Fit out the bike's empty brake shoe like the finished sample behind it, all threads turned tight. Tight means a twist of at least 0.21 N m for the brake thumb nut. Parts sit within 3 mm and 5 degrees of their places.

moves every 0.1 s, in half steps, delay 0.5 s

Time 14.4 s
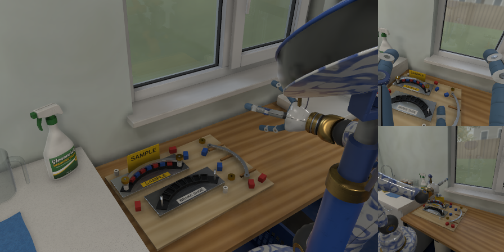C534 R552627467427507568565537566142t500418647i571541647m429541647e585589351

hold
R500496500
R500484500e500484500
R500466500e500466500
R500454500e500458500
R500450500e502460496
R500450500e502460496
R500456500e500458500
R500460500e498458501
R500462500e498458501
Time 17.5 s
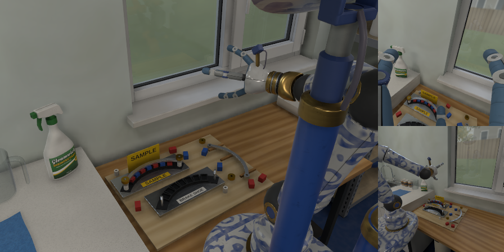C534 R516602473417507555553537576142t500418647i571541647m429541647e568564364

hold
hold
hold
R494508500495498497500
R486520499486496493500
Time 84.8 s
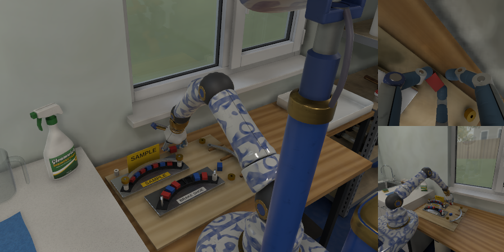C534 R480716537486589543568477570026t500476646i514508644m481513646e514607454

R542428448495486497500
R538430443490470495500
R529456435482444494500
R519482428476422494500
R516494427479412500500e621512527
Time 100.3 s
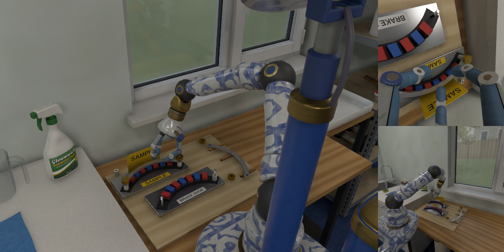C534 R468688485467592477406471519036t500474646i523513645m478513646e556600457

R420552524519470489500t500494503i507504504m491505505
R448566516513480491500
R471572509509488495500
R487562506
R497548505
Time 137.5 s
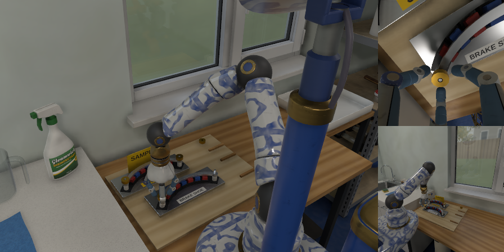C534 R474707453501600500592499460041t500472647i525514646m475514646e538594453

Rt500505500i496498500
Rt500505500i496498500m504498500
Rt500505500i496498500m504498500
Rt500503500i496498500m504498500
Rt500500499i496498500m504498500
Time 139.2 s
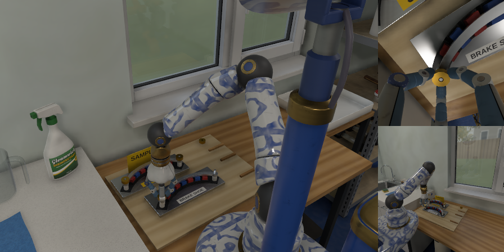C534 R474707453500600500590500457024t500480646i517510646m484510646e538594453

R500498500500614500500t500518491i480488488m519488488
R500498500500614500500
R502498499500614500500
R502498499500614500500
R502498499499614498500
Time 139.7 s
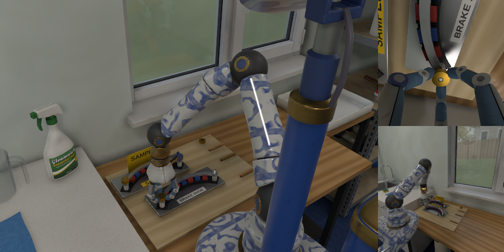C534 R474707453500600500524500403023t500480646i517510646m483510646e533588448

R502498499499614498500
R502498499500614500500
R502498499500614500500
R502498499500614500500
R502498499499614498500
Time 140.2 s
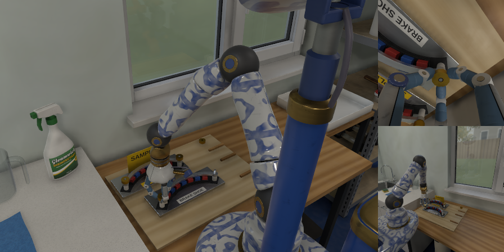C534 R474707453500600501426501433023t500480646i517510646m483510646e526582439

R502498499499614498500
R502498499500614500500
R502498499500614500500e482496479
R502498499500614500500
R502498499499614498500
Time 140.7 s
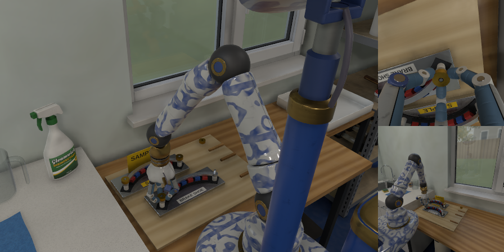C534 R474707454501600500405501532023t500481646i517510646m483510646e519579432

R499498498499614498500
R500498500500614500500
R500498500502614499500
R500498500500614497500
R500498500500614500500
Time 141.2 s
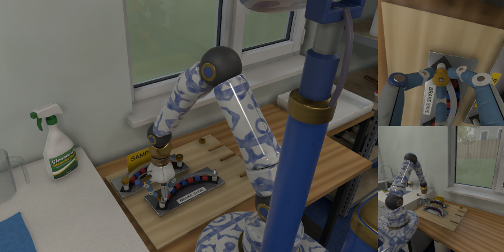C534 R474707454500600499483501599023t500481646i517510646m484510646e513578425

R500498500500614500500
R500498500499614498500
R500498500500612497500t500517492i479488488m519486488
R500498500502614499500
R500498500502614499500e479506476
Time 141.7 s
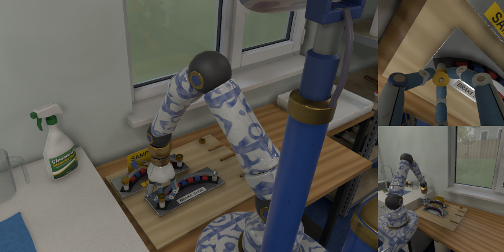C534 R474707454500600499579500561023t500480646i517510646m484510646e506578418

R500498500499610498500
R502500499499594498500e474512470
R502500499502574499500e467516462
R500498500500542500500
hold
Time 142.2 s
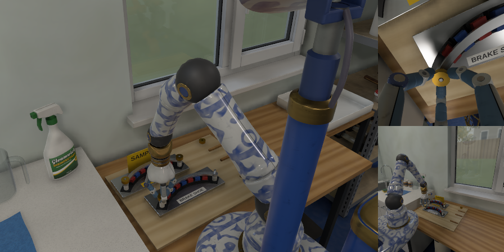C534 R474707454500600500592500460023t500480646i517510646m484510646e500579411

Rt500512495i486492492m513490492
Ri486491493
hold
hold
Rt500506498i493495497m507495497
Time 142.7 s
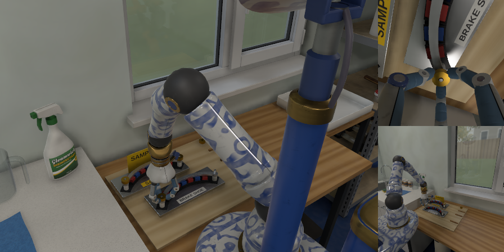C534 R474707454500600500548500412023t500480646i517510646m483510646e493582404

Rt500500499i499500500m501500500
Rt500499500i501500500m499500500
Rt500499500i501501500m499500500
Rt500498500i502501499m498501499
Rt500497500
Rt500494500i505503500m495503500
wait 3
Rm499501500
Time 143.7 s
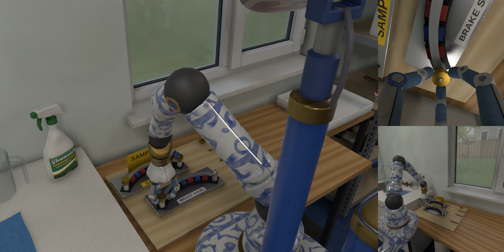C534 R474706454500600500548500412029t500477647i519512646m481511646e493582404

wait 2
R500500500500472500500e492504491
R500500500500440500500
R500498500503414500500
R503498500501396502500
R502498499501388502500
R500498500501386502500
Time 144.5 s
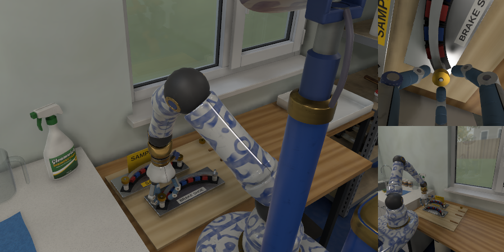C534 R474706454500600500548500412040t500472647i524514646m476514646e493582404

R500500500501386502500
R500500500500386500500
R500498500500386500500
R500498500501388502500
R501500502501388502500
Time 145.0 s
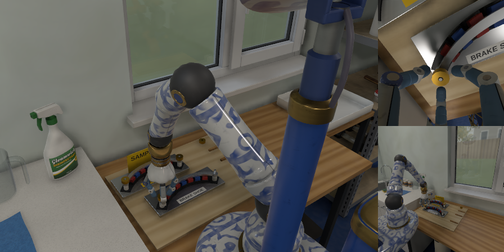C534 R474706453500600501597501475041t500472647i524514646m476514646e497580408

R501500502500386500500
R500500500500386500500
R500500500500388500500
R500498500501388502500
R500500500498386501500
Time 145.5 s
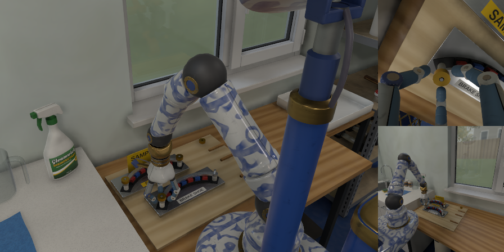C534 R474706453499600500568500573041t500472647i524514646m476514646e504578415

R502500499500386500500
R500500500501386502500
R500498500501386502500
R500500500500388500500
R500500500500388500500
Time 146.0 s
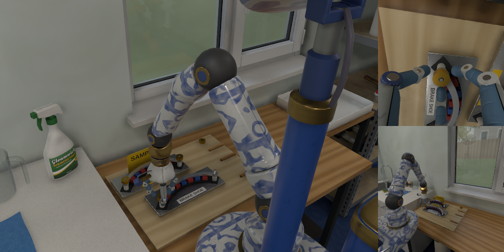C534 R474707453499600500469499595041t500472647i524514646m476514646e510577422

R500500500500386500500
R500500500500386500500
R500500500501386502500
R500500500501388502500
R502500499501388502500
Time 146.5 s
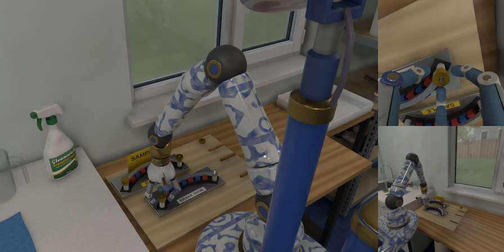C534 R474707453499600500402500518041t500472647i524514646m476514646e516578429

R500500500502386499500
R500500500502386499500
R500500500500388500500
R502500499501388502500
R500500500501386502500
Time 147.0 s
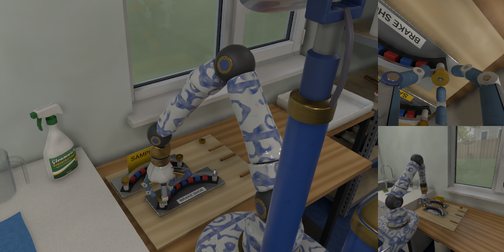C534 R474707453500600500437500422041t500472647i524514646m476514646e523581436

R502500499500390500500e536530538
R500500500500406500500
R501500502501428502500
R500500500501458502500
R500500500500486500500
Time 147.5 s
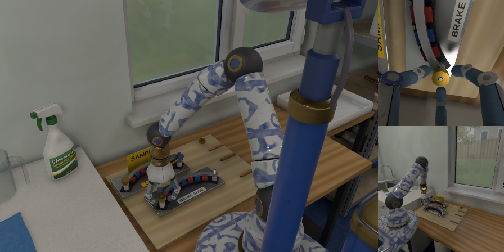C534 R474707453500600500537500407041t500472647i524514646m476514646e530585444

R500500500
hold
hold
R500500500
R500500500499500498500t500503500i498498500m502499500
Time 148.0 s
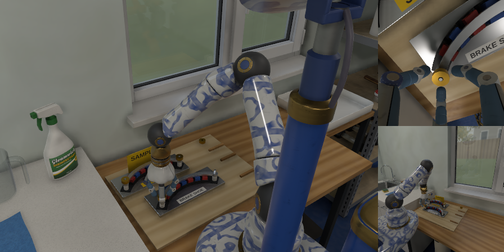C534 R474707453499600501591501459041t500472647i524514646m476514646e536590450

Rt500505500i496497500m504498500
Rt500505500m504498500
Rt500505500i496498500m504497500
Rt500505500i496498500m504497500
Rt500501500i496498500m504497500
Ri499500500m504498500
